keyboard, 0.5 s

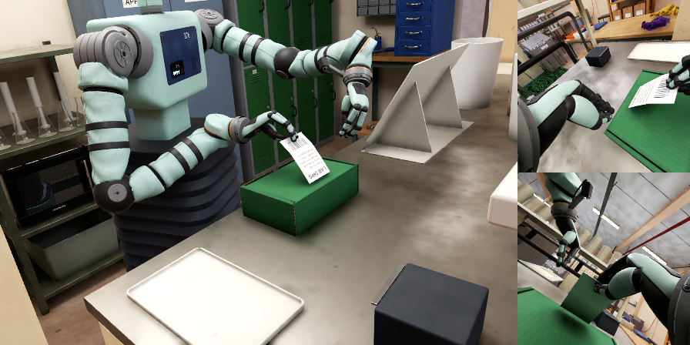R 49 295 869, 76 50 -41, 36 -85 -38, 0, tips 13 35 104, 17 44 104, 4 44 106. L 168 296 884, -41 91 -5, -28 -7 96, 0, tips 11 -36 102, 19 -41 105, 3 -42 105. Base. Camera 456, -4 39 92, 100 9 0

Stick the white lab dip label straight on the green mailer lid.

R> a4 f19 w3 thumb 1 0 0 L> a48 f16 s46 i3 index -1 1 0
